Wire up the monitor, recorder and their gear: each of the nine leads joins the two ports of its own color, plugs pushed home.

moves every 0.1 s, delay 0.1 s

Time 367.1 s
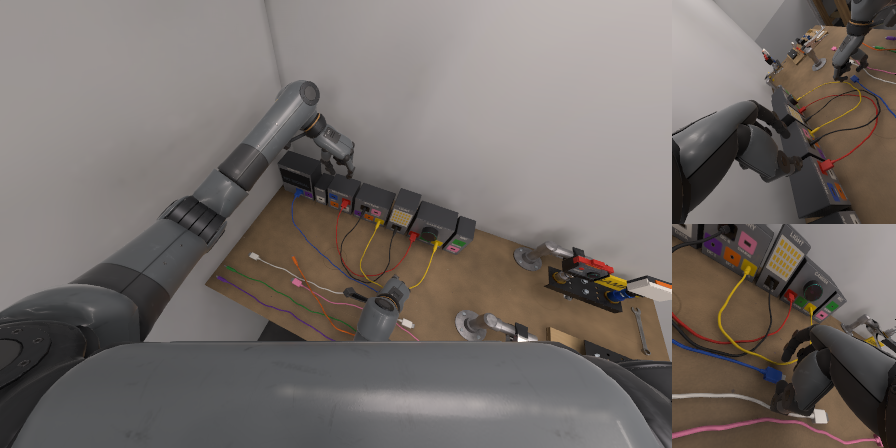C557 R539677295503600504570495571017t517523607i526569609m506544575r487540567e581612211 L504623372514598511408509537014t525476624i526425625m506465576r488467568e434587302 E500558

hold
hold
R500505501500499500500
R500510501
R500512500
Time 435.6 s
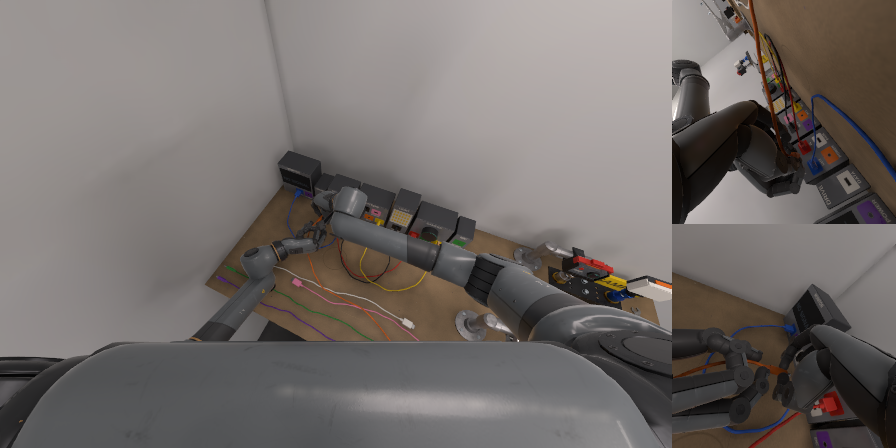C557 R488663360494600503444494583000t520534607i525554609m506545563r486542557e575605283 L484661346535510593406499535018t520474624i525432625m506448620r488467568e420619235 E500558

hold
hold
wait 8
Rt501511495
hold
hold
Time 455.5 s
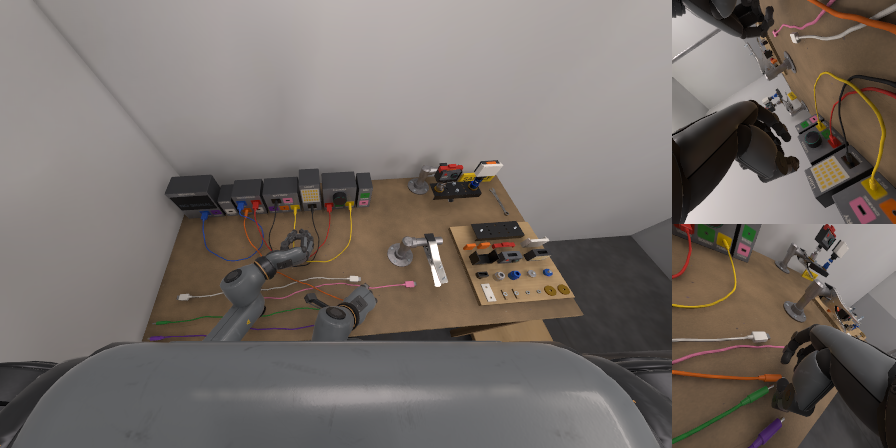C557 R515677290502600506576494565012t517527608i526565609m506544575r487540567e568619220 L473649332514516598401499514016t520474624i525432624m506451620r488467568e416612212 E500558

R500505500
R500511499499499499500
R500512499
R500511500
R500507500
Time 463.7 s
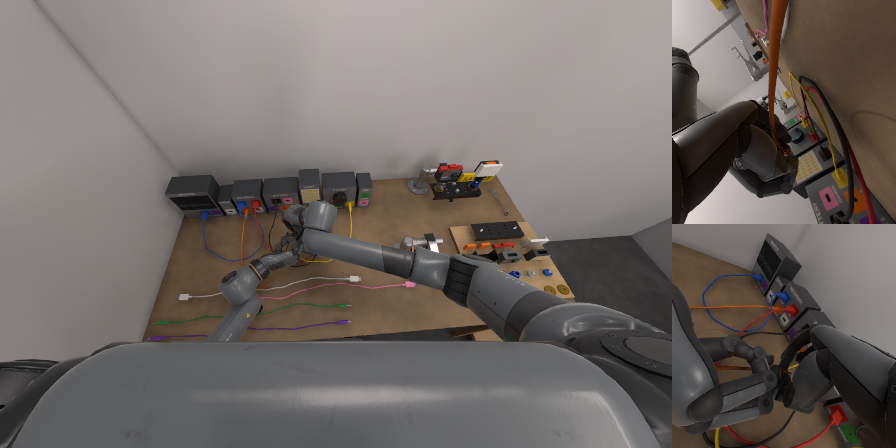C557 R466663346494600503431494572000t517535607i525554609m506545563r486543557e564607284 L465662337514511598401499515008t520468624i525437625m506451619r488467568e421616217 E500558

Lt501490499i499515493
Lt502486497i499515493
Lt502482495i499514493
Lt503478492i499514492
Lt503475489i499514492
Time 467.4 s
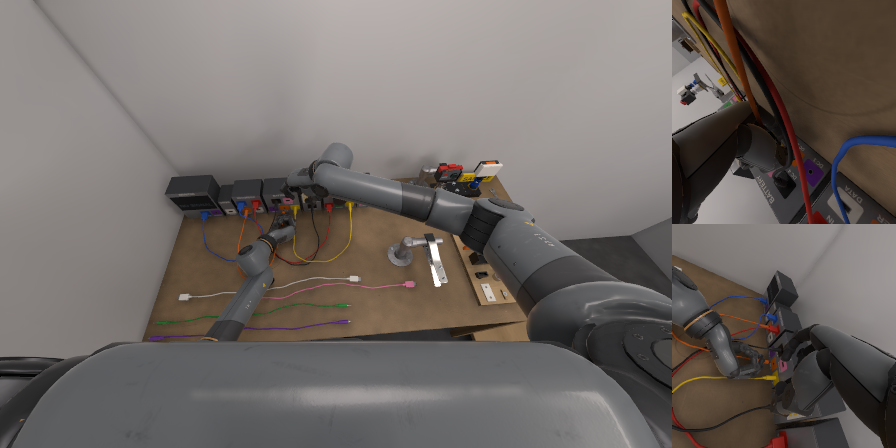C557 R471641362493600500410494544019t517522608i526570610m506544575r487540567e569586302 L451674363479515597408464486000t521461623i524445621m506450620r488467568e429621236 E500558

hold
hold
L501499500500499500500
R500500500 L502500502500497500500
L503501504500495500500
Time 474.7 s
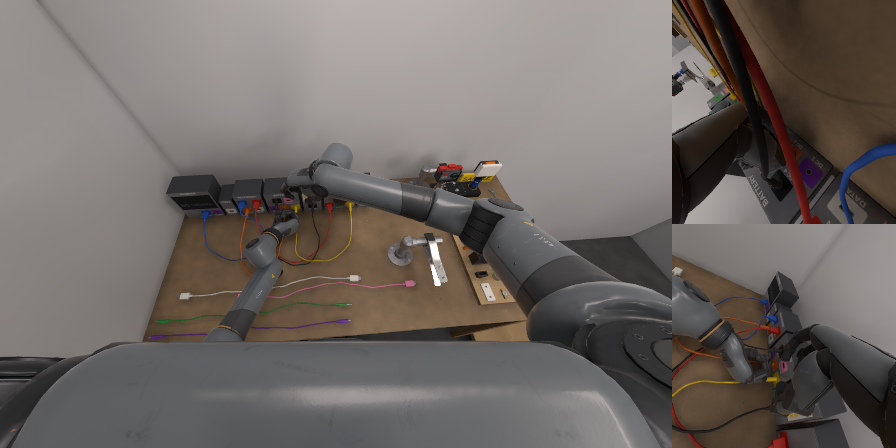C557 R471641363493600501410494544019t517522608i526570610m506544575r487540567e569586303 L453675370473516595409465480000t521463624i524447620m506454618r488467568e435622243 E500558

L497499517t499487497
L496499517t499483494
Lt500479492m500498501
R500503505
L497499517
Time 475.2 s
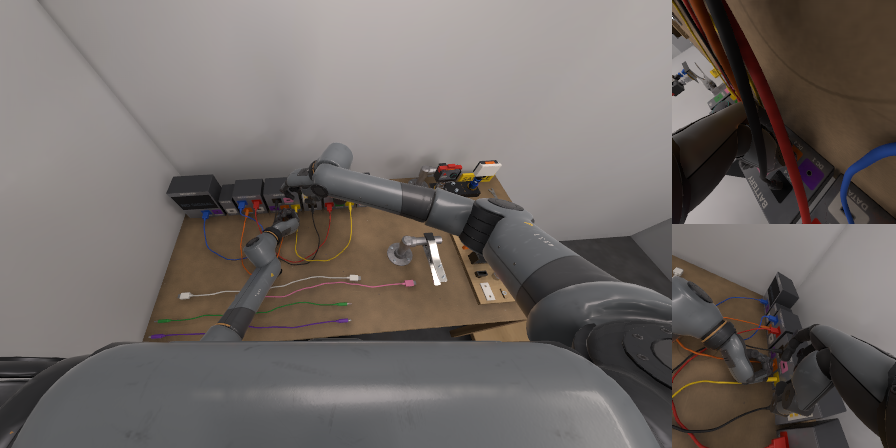C557 R470641363493600501410494544019t517522608i526570610m506544575r487540567e569586304 L453675371474517595408465481000t520464624i524448620m506456617r488467568e434622244 E500558

L498499516
L499499511
L500499506
L501500501
L501500497
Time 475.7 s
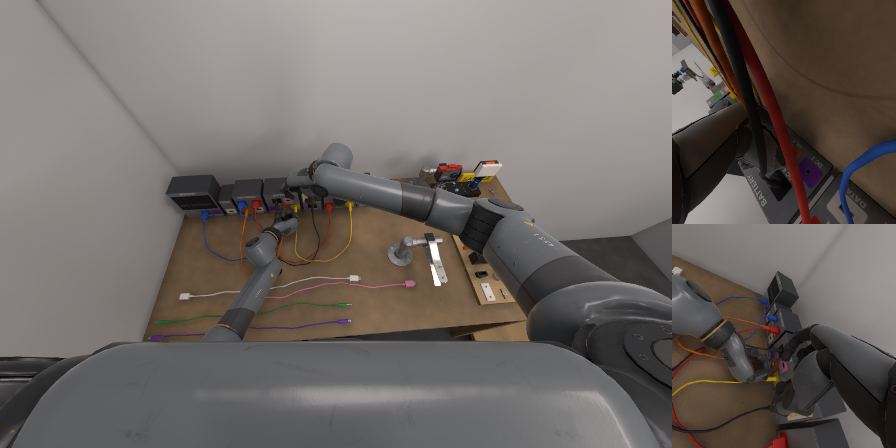C557 R471641362493600501410494544019t517522608i526570610m506544575r487540567e570586302 L452675370473517595409465480000t521462624i524446621m506456617r488467568e434622242 E500558

L502500497
hold
L502500498
hold
Lt500509500i501493501m500497503
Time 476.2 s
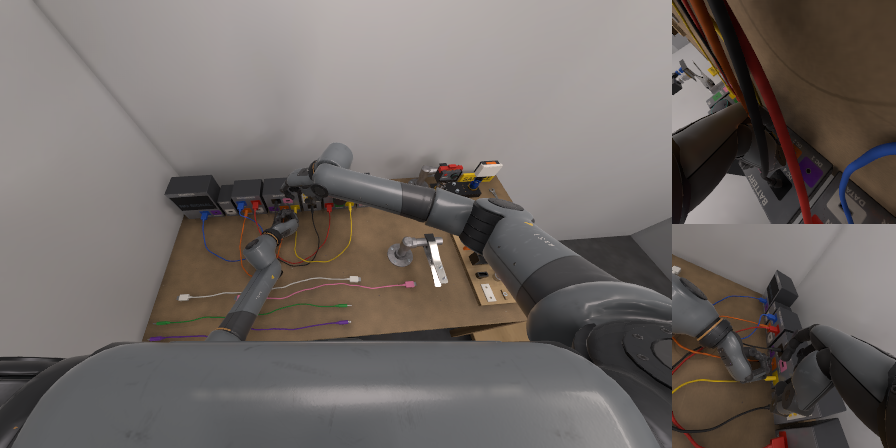C557 R471642362493600500410494544019t517522608i526570610m506544575r487540567e570586302 L452674369472516595409465479000t520461624i524445621m506455618r488467568e435622240 E500558

Lt501515499i501493500m500496504
Lt502514498i501493499m500495505
Lt501514499i501493499m500495504
Lt499504501i501491500m500499500
Lt498499501i501492501m500502497
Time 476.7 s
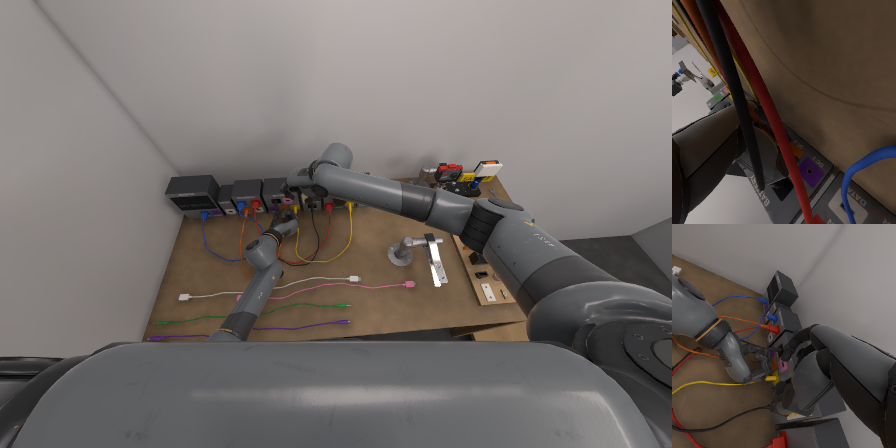C557 R471642362493600500410494544019t517522608i526570610m506544575r487540567e569586302 L452674368472515595409464479015t522476622i525438620m506451623r488467568e436622239 E500558

Lt498495501m500504496
Lm500504495
R500500500 Lt500498500i500499500m500505495
hold
Lm500501501
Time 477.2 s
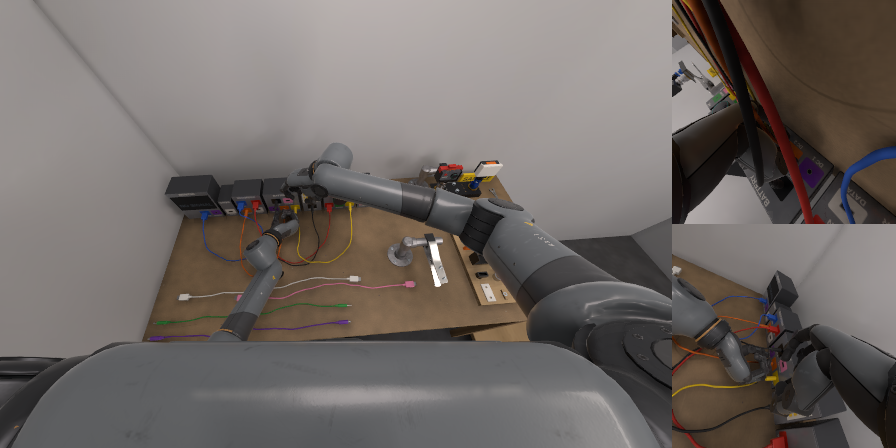C557 R470642362493600500410494544019t517522608i526570610m506544575r487540567e569586302 L452674368472515595409464479014t520474623i526431621m506455617r488467568e436622239 E500558

Lm500497503
Li500501502m500495503
L501499500500501500500i500503502m500496502
R501500500 L499500500500504500500i500502502m500494503
L497500500500507499500i500501501m500496502
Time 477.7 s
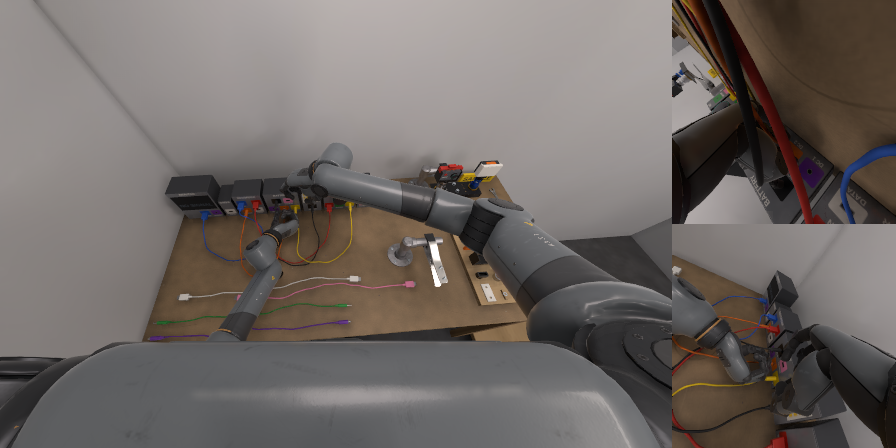C557 R470642362493600500410494544019t517522608i526570610m506544575r487540567e569586302 L452674368473515595409464480014t520473623i525432623m506453619r488467568e435622239 E500558

L496500499500509499500m500498500
L498500497500508500500t500500501i500500501m500501499
L499500497500505500500
hold
hold
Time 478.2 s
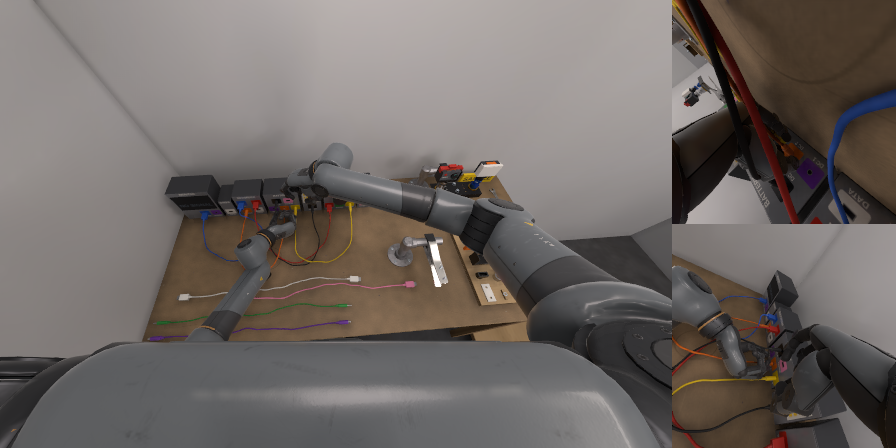C557 R471642362493600500410494544019t517522608i526570610m506544575r487540567e570586302 L452674367485515598407465491015t520473624i525432624m506451619r488467568e427620241 E500558

hold
hold
hold
L499500500
L499500500
L499500500
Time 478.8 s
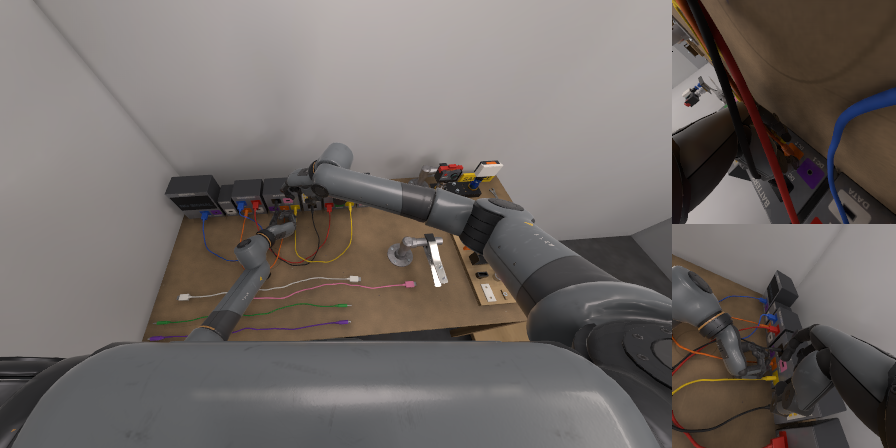C557 R471642362493600500410494544019t517522608i526570610m506544575r487540567e569586302 L452675367485515598407465491015t520473624i525432625m506451619r488467568e426620241 E500558

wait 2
L500500498
L500500497
hold
L500500499
hold
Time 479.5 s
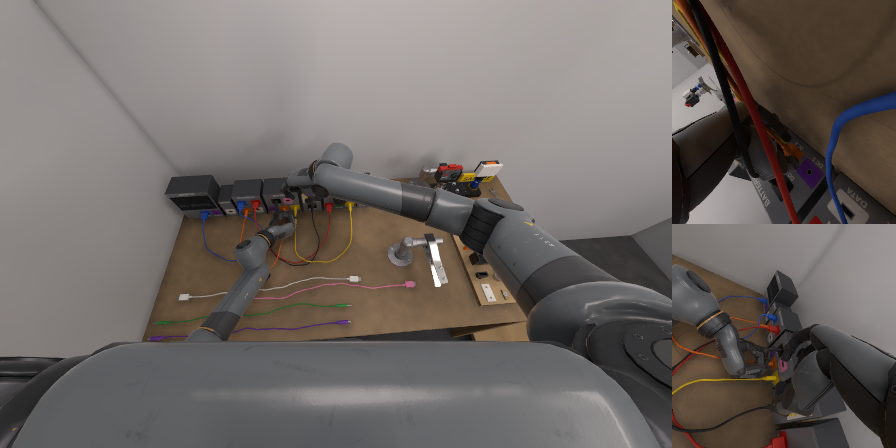C557 R471642362493600500410494544019t517522608i526570610m506544575r487540567e569586302 L451675367485516598407465491015t520473624i525432625m506451619r488467568e426620240 E500558

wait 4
L501500500
hold
hold
hold
Lt500487499i499508500
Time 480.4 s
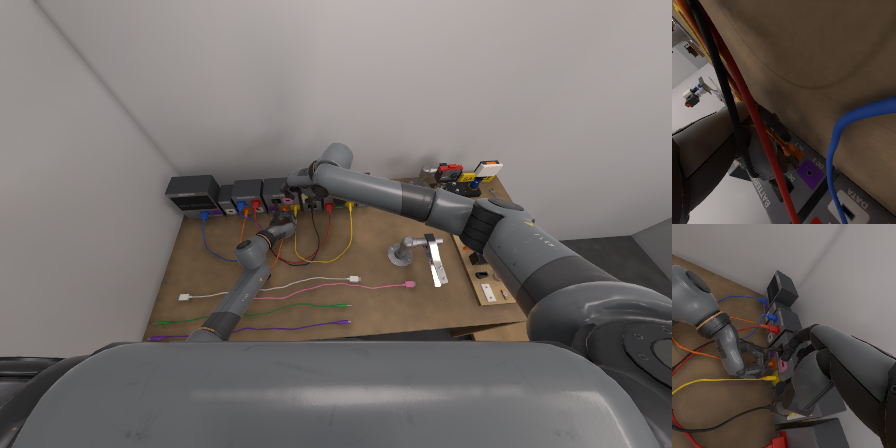C557 R471642362493600500410494544019t517522608i526570610m506544575r487540567e569586302 L452675367485515598407465491015t520473624i525432625m506451619r488467568e426620240 E500558

Li499516495
Li499516495
Li499515494
Lt501494499i499515493
Lt501490498m500498501
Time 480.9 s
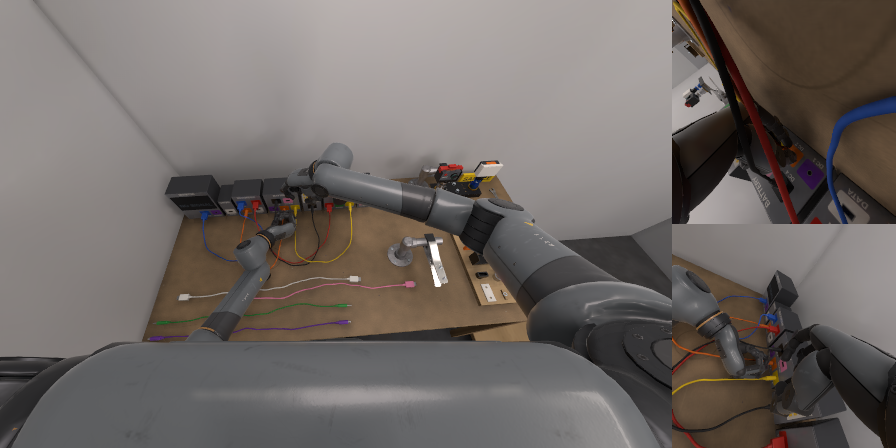C557 R471642362493600500410494544019t517522608i526570610m506544575r487540567e569586301 L452675367485515598407465491000t520464624i524444622m506452619r488467568e426620240 E500558

Lt502485497i499514493m500497502
Lt503482494i499514492m500496502
Lt503479492m500495502
Lt503477490m500495502
hold
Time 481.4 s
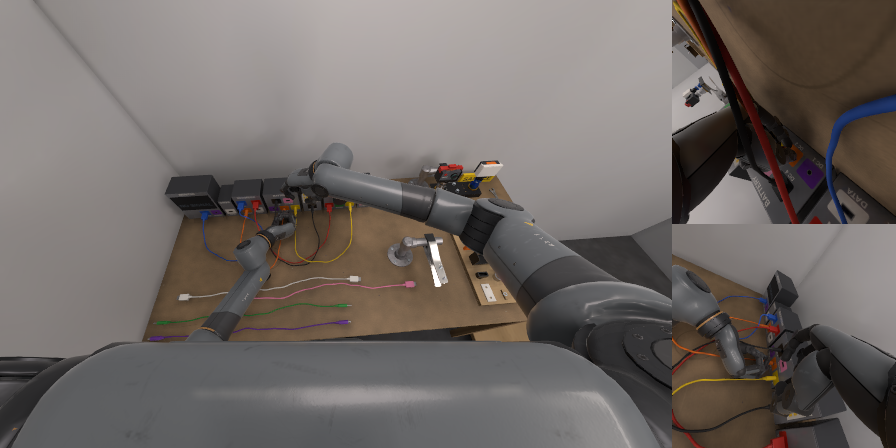C557 R471642362493600500410494544019t517522608i526570610m506544575r487540567e570586302 L452675367485515598407465491000t520462624i524445621m506450619r488467568e426620240 E500558

hold
hold
L500500501
L501501503
L501501505t500499500m500502500
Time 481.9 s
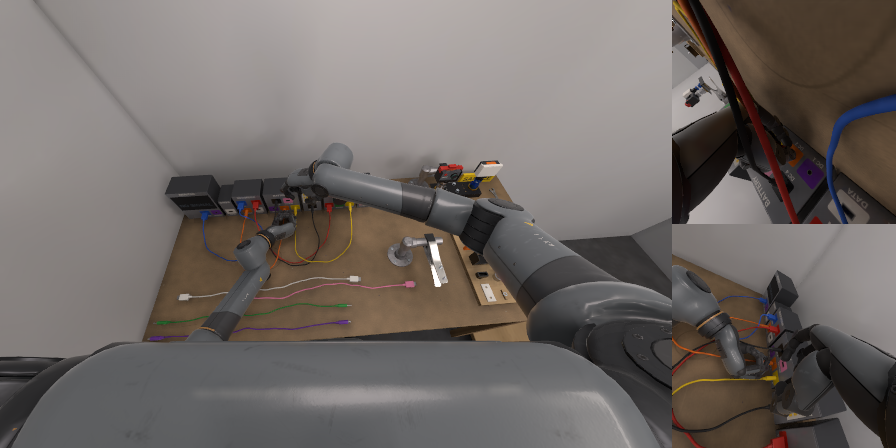C557 R471642362493600500410494544019t517522608i526570610m506544575r487540567e569586302 L452675367485515598407465491000t520460624i524444621m506449620r488467568e426620240 E500558

L500500507t500499499m500504500
L499500509m500505500
L498500510t500491497m500501502
L497499511t500484495m500496504
L497498512t500477492m500489506
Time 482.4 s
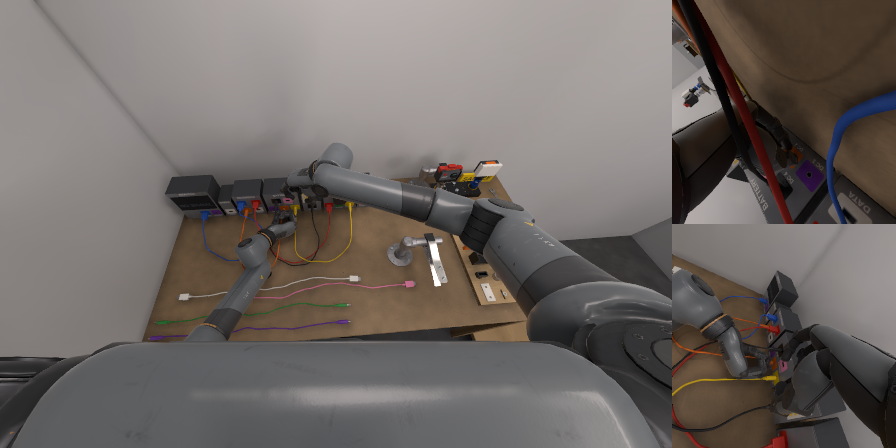C557 R471641362493600500410494544019t517522608i526570610m506544575r487540567e569586302 L452675369485516598407465492000t521467625i524450618m506457617r488467568e426621243 E500558

L497498512
hold
L498499510
L499499507t499492498m500494503
L499499505t499489498m500491504
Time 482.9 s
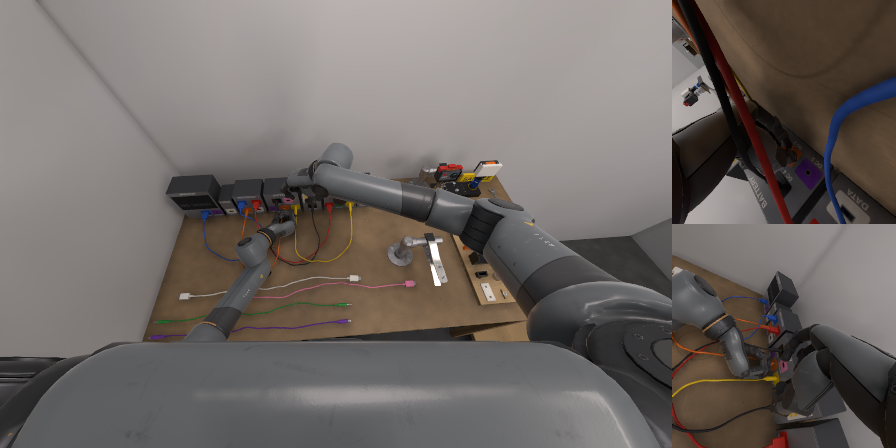C557 R471641363493600501410494544019t517522608i526570610m506544575r487540567e569586303 L452675369485516598407465492000t521464624i524448619m506454618r488467568e426620244 E500558

L500499502t499485497m500488505
L500499500t499481495m500486507
L501500499t499478493m500485508
L502500498t499477490m500487507
hold
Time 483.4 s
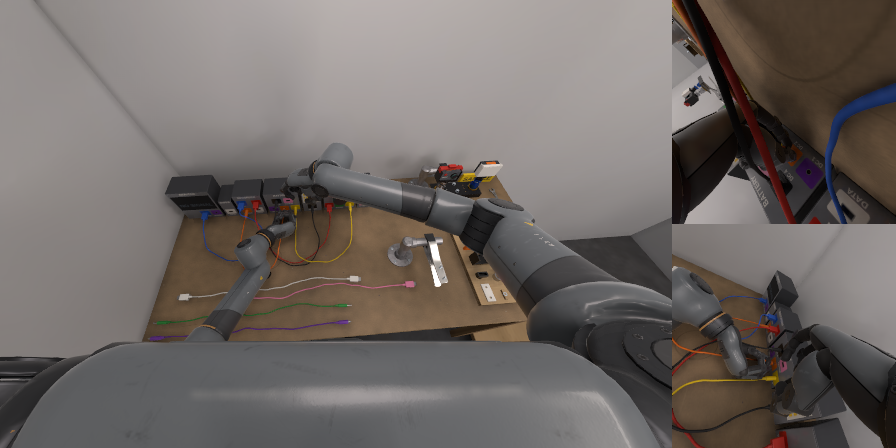C557 R471642362493600500410494544019t517522608i526570610m506544575r487540567e570586302 L452675368485515598407465491000t520462625i524445620m506449620r488467568e427620242 E500558

hold
Lt502499498i499512494m500494503
R499500500 L499503499t505500498m500496502
L499503500t507499497i499511495
L499500502t505497498i500503499
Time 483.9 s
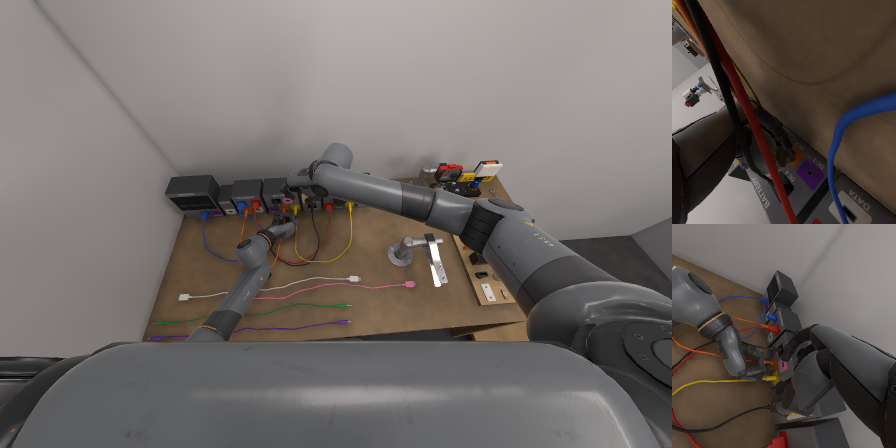C557 R470642362493600500411494544019t517522608i526570610m506544575r487540567e569586302 L452675367485515598407465491000t521463623i524451618m506442624r488467568e427621241 E500558

L499500505t501497500i500506497m500495502
L499500506t498496501m500494502
L500500500500500500500m500493503
Lt499496500
L501501501m500495502
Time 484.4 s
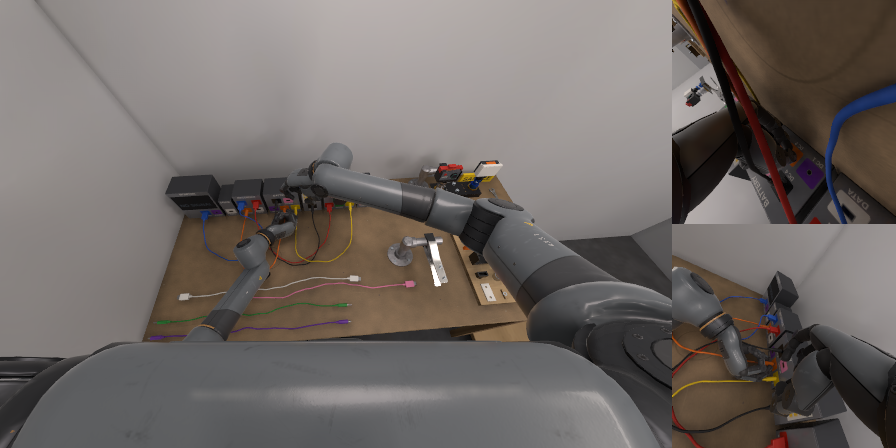C557 R470642362493600500410494544019t517522608i526570610m506544575r487540567e569586302 L452675368486516598407465492001t520463624i524452617m506438626r488467568e426620242 E500558

Lm500494502
Lm500493502
Lt500508499i500496503m500497500
Lt500510499i501485506m500495499
Li501485506m500493499
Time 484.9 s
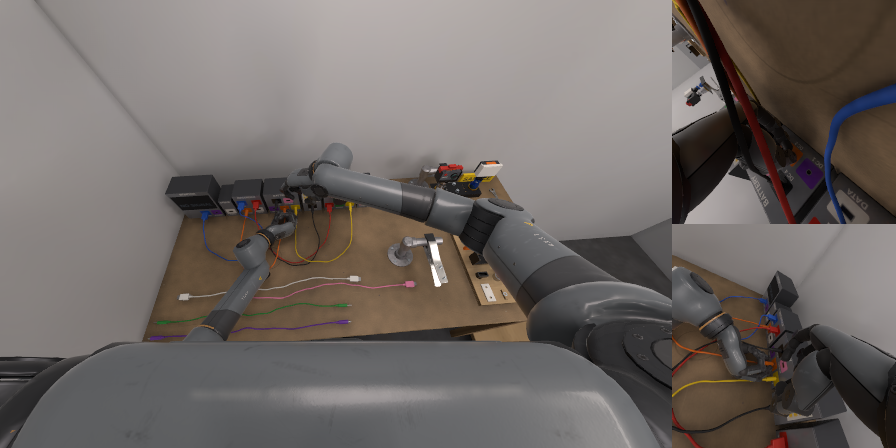C557 R471642362493600500410494544019t517522608i526570610m506544575r487540567e569586302 L452675368486516598406466492005t520466624i524451619m506437626r488467568e426620242 E500558

Li501484505m500491500
Li501484503m500488502
Li501492501m500486504
Li500498500m500488504
Li500503499m500491504
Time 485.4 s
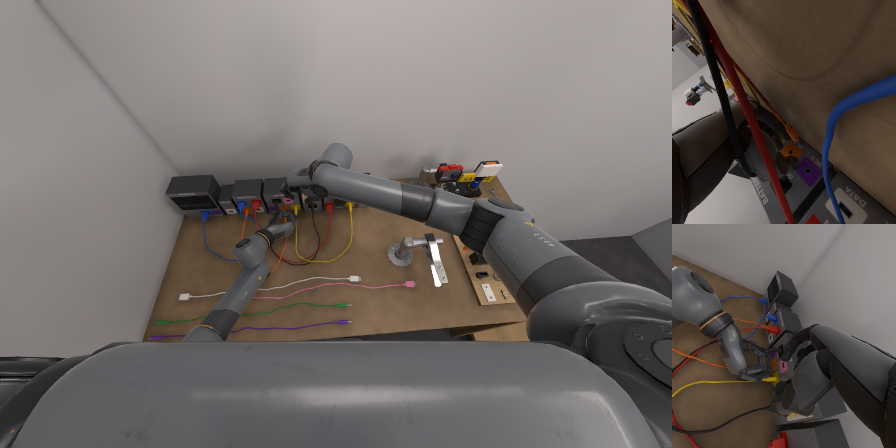C557 R471642362493600500410494544019t517522608i526570610m506544575r487540567e570586302 L451675368486516598406466492025t520473623i526429625m506434626r488467568e426620242 E500558

hold
Li500502500m500495503
Lm500497501
Lm500498500
Lm500499498
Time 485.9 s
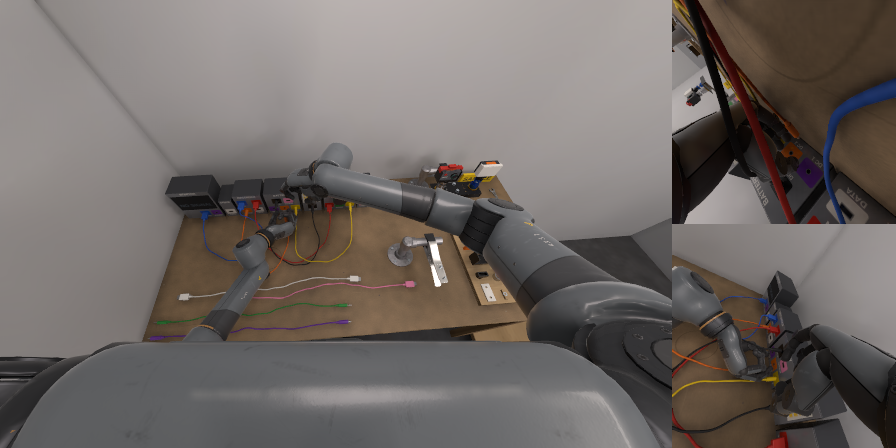C557 R471642362493600500410494544019t517522608i526570610m506544575r487540567e570586302 L451675368486516598406466492024t519473623i525432625m506434628r488467568e426620242 E500558

Lm500497498
L504501500500499501500m500495498
L505500500500498500500m500493499
L506501499500497500500m500489502
L507501499m500486505
Lm500487504
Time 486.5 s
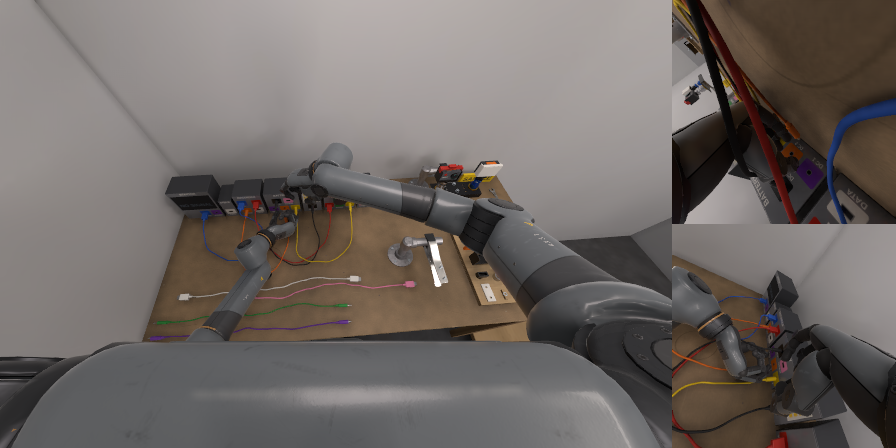C557 R471642362494600500410494544019t517522608i526570610m506544575r487540567e570586302 L452675367484516597407466490021t519473623i525432625m506439623r488467568e428621241 E500558

L506501500500499501500m500487504
Lm500487504
hold
R502500501 Lm500498501
Lm500515493
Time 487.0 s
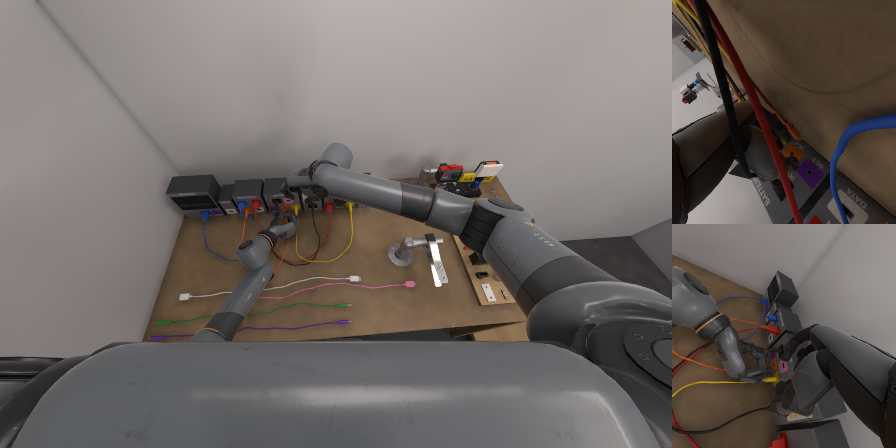C557 R471642362494600500410494544019t517522608i526570610m506544575r487540567e570586302 L452674367482516597407465488023t520473623i525432625m506435627r488467568e429621240 E500558

hold
Lm500511495
R499500500 Lm500505497
hold
L498500500m500501499
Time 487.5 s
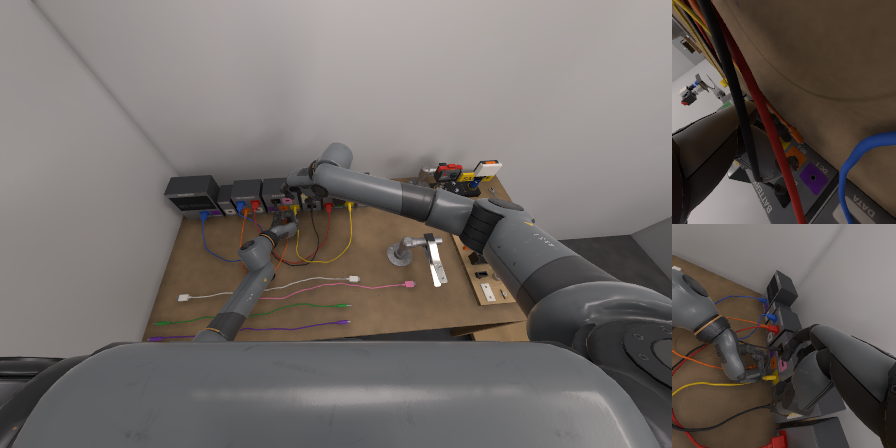C557 R470641362493600500410494544019t517522608i526570610m506544575r487540567e569586302 L453675367482516597407465489015t520473623i525432625m506451619r488467568e429621240 E500558

L499500500
hold
hold
L501500500
hold
L501500500
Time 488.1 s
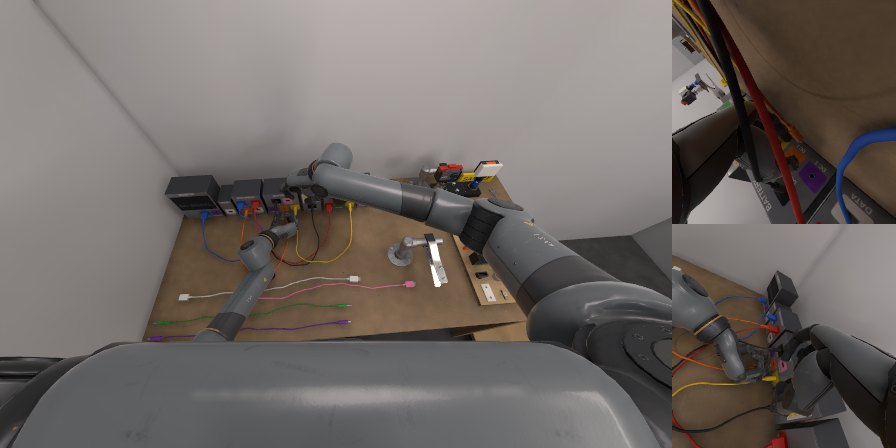C557 R470642362493600500410494544019t517522608i526570610m506544575r487540567e569586302 L453675367482516597407465488015t520473623i525432625m506451619r488467568e429621240 E500558

hold
hold
L501498494
L502495486
L502491474
L502485465
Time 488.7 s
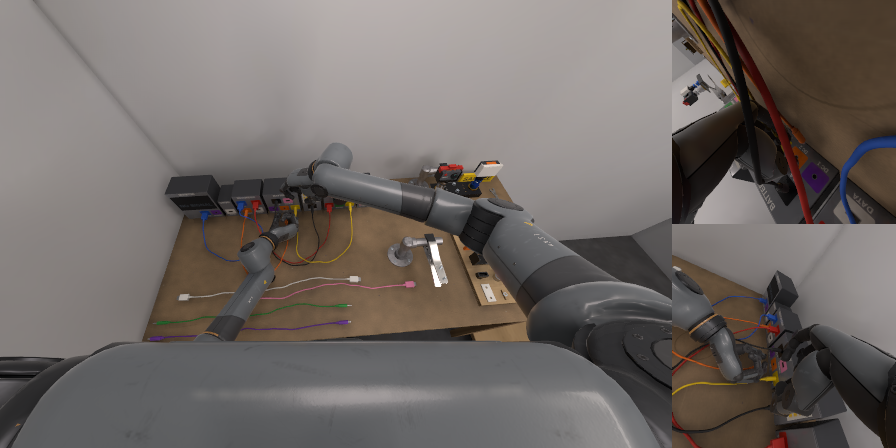C557 R470642362493600500410494544019t517522608i526570610m506544575r487540567e569586301 L454674364482516597407465488015t520473623i525432625m506452619r488467568e428621237 E500558

L502477458
L499471456
L492469458501501499500
L485470461
L483476468
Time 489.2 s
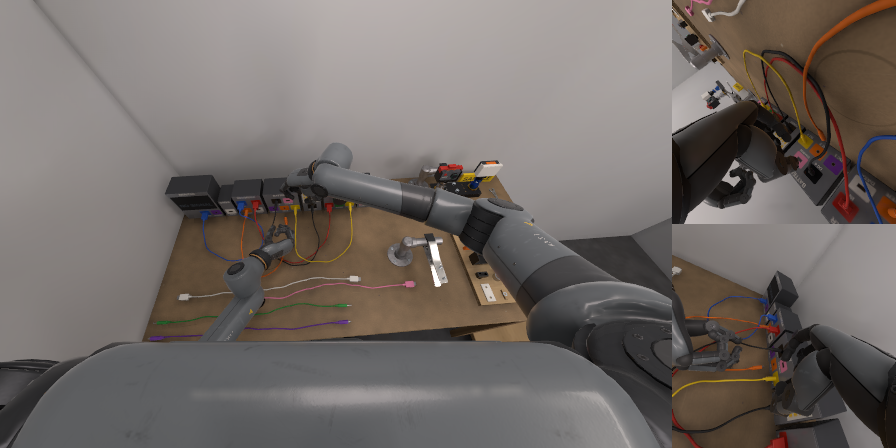C557 R470641362493600500410494544019t517522608i526570610m506544575r487540567e569586302 L452661342482516597407465489015t520473623i525432625m506452619r488467568e417614215 E500558

L486482477
R501500500 L491489487
L496495495
L498499499
hold
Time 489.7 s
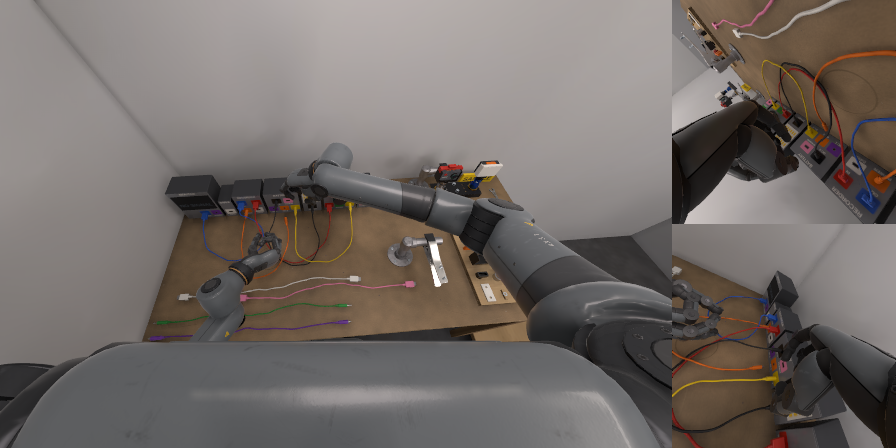C557 R470641362493600500410494544019t517522608i526570610m506544575r487540567e569586302 L446652331483516597407466489015t520473623i525432625m506452619r488467568e411606204 E500558

hold
hold
B500500503
B500500513
B500500529
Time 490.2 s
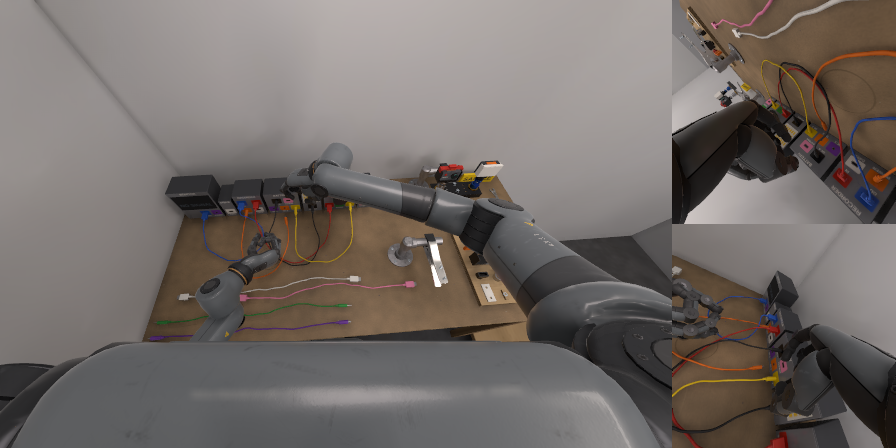C557 R470642362493600500410494544019t517522608i526570610m506544575r487540567e570586301 L446652331482515597407465489015t520473623i525432625m506452619r488467568e412606204 E500558

R498500500 L499500499 B500500544
R497500499 L498500499 B500500556
B500500564
R499500499 B500500570
L500499499 B500500572
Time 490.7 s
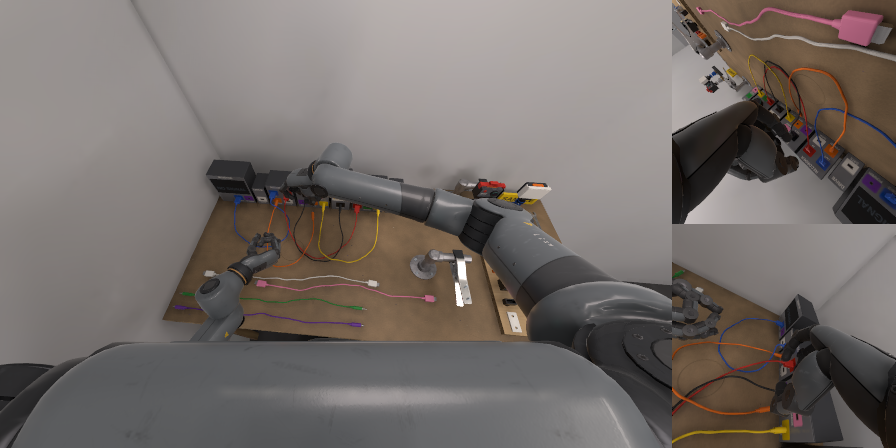C557 R470642362493600500410494544019t517522608i526570610m506544575r487540567e571586300 L446653331482515597407466489015t520473623i525432625m506452619r488467568e412606205 E500558

R500500500 B500500572
L500500500 B500500569
B500500563
B500500554
B500500542
